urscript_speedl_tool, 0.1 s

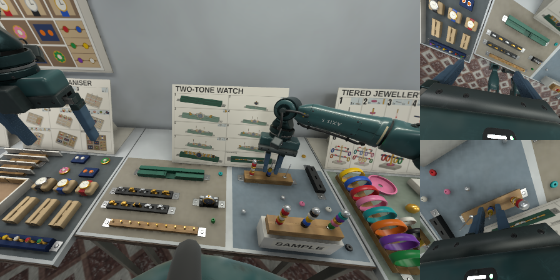R 205 429 360, -7 97 -24, -96 0 29, 24. L -300 204 257, 0 100 1, 99 0 11, 110. Base. Camera 493, 0 64 77, 100 0 0

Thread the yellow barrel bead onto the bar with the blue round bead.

speedl(in_tool([0.000, 0.000, 0.000, 0.00, 0.00, 0.00]), a=5) # right
rq_move(188) # right
speedl(in_tool([0.000, 0.000, 0.000, 0.00, 0.00, 0.00]), a=5) # left
rq_move(0) # left
set_base([0.000, 0.000, 0.00])
